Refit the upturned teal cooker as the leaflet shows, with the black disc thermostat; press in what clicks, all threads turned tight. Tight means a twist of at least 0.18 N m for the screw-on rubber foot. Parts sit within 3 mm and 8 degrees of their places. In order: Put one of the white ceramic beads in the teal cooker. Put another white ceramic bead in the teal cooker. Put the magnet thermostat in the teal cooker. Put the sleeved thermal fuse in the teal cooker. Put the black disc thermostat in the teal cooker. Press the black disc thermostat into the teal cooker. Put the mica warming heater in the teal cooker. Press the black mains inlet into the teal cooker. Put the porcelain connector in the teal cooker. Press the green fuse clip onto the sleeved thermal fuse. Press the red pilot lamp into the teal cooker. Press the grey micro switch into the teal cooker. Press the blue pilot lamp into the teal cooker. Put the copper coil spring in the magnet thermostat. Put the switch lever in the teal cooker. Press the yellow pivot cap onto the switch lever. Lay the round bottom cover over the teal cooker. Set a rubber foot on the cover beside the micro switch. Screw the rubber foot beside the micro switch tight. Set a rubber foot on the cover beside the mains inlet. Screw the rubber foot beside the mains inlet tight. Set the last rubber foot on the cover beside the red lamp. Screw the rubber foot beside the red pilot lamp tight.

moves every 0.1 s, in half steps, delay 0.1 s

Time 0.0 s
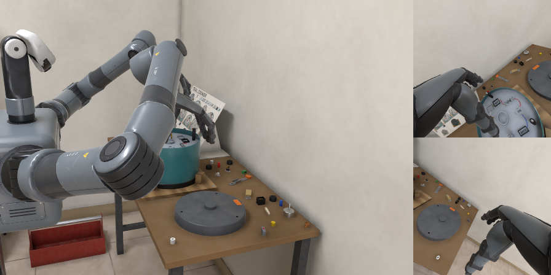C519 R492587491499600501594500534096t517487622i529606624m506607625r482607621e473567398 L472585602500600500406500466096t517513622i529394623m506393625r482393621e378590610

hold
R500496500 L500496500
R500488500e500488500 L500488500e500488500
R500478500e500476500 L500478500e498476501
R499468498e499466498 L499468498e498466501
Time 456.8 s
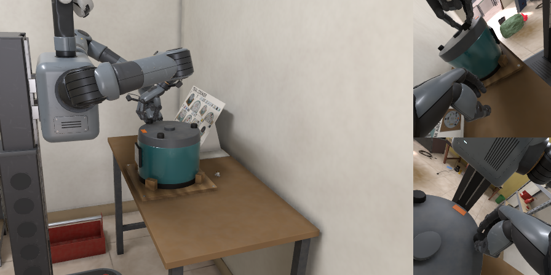C519 R446613622498600500407498462018t516529623i525563625m506563624r486542557e480546551 L442646668500600500447500585029t517476623i526430625m506431624r487460567e361546681

R496498500
R496498498
R497498495
R500498496
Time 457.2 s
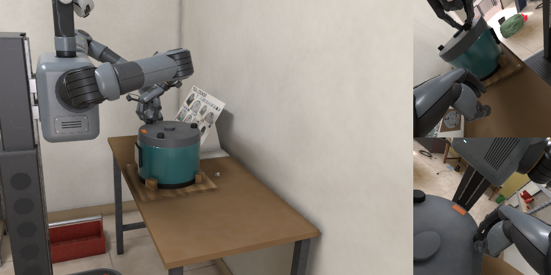C519 R446614622498600500407499462018t517528623i525562625m506562624r486542557e480547551 L442646668500600500447500585029t517476623i526430625m506431624r487460567e361546681

R501500494
R501502497
R500504500
Rt502517496m500497499
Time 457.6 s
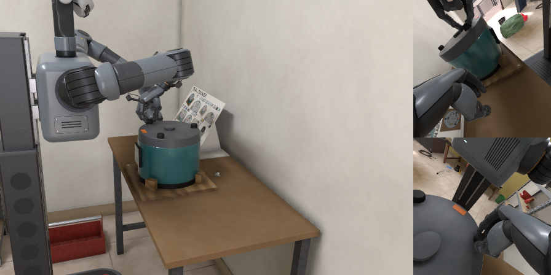C519 R446614622498600500407498462018t516528623i525562625m506562624r486542557e480547551 L442646668500600500447500585029t517476623i526430625m506431624r487460567e361546681

R500504500
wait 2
R499504498t503520494i499487496m500495499
Rt503521494e508528497
R497506499e511548495
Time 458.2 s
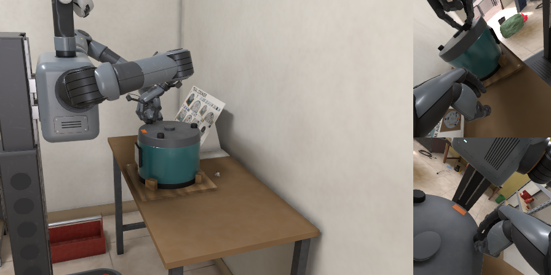C519 R446614622498600500407499462018t516528624i525562625m506562624r486542557e481549550 L442646668500600500447500585029t517476623i526430625m506431624r487460567e361546681

Rm500495498e509554496
R497506499500516500500e515552483
R497506499499556498500
R499506498500590500500
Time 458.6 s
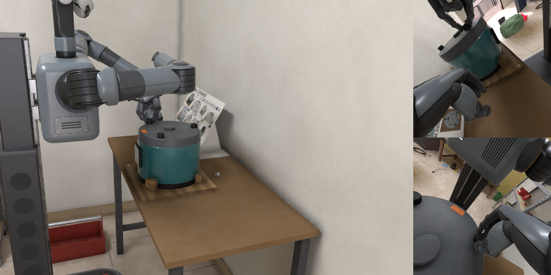C519 R446614622499600500402499480018t516528624i525562625m506562624r486542557e485558545 L442646668500600500447500585029t517476623i526430625m506431624r487460567e361546681

R499506498500604500500e536476412
R499506498500604500500
R501506497500600500500e514442426
R501506497501594502500
